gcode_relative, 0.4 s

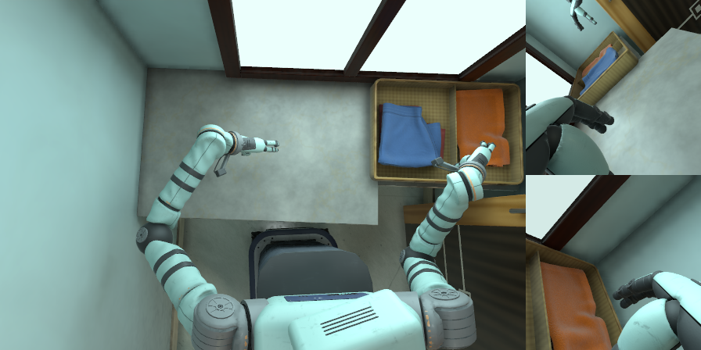R 428 -449 932, 15 -19 -97, 59 -77 24, 81, tips 13 -10 103, 18 89 104, 3 90 105. L 484 133 848, 2 -17 -98, -10 98 -17, 81, tips 12 10 103, 18 -89 104, 3 -89 105. Base. Camera 280 139 1989, 11 -1 -99, -5 -100 0

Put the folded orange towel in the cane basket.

M2
